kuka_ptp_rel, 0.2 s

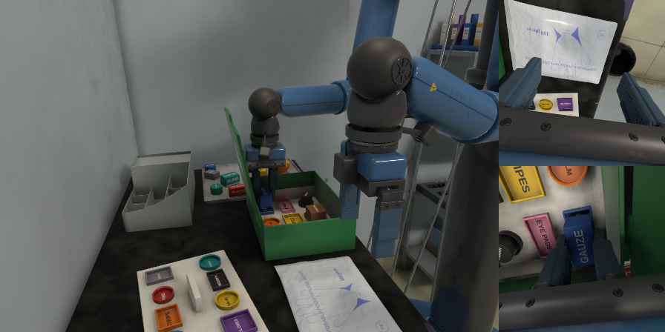R joints -21 3 92 -1 -93 112, 436 -81 54, 4 -1 -100, 100 0 4, 29. L joints 17 -8 123 0 -113 -17, 361 301 160, 2 1 -100, 0 100 1, 94. Torso joints 744. Base. Camera 581 717 432, -13 -93 -35, -99 16 -5

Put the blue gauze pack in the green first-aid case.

R: PTP_REL {A1 0.36, A2 -0.09, A3 -1.17, A4 0.43, A5 1.45, A6 -0.27}
R: GRIP(26.9)
